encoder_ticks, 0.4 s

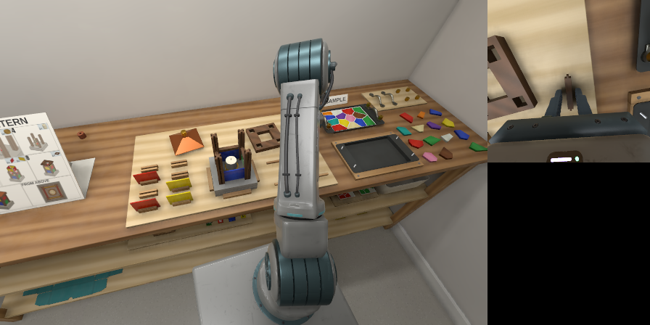R joints 15 46 -23 91 23 48 -37, 546 -289 29, 0 0 -100, -18 -98 0, 26. Torso joints 527. Camera -4 128 682, 59 -18 -78, -29 -96 0
2222,2577,1788,3081,2305,2589,1631,26,527

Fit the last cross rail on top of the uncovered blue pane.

2225,2580,1790,3082,2306,2584,1629,26,527
